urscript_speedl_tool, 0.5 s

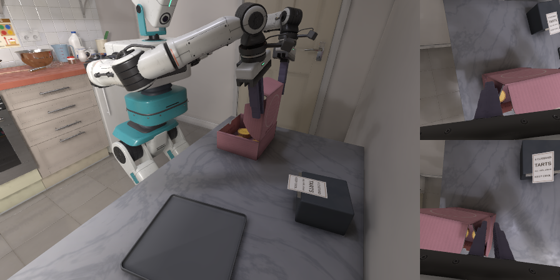R 146 248 601, 20 97 16, -53 25 -81, 16. L 273 245 800, -7 96 -26, -52 -26 -82, 0. Base. Camera 1242, 0 50 87, 100 1 0

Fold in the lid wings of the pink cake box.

speedl(in_tool([0.000, -0.016, 0.004, 0.00, 0.00, 0.00]), a=5) # right
rq_move(222) # right
speedl(in_tool([0.000, 0.017, 0.003, 0.00, 0.00, 0.00]), a=5) # left
rq_move(255) # left
set_base([0.000, 0.000, 0.000])
